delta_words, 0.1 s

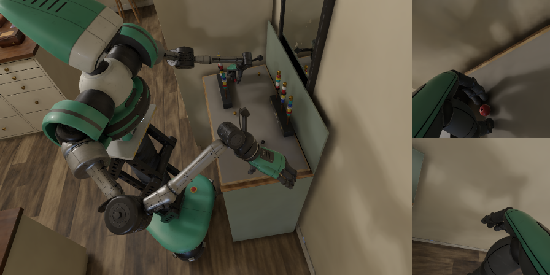R 92 707 391, 0 100 0, 97 0 -23, 96, tips 15 -12 123, 21 106 124, 4 106 125, -13 107 122, -28 104 102. L 25 1037 1223, -16 98 -8, 46 0 -89, 31, tips 15 -24 125, 24 -70 126, 6 -70 126, -10 -41 66, -22 -39 59. Base. Camera 1865, -11 78 61, 99 14 0

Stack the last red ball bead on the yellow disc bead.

R right 0 L left 1 down 1 tipaway 0 close 2t500497500i500503500m500503500r500500499l500500500 B500500500
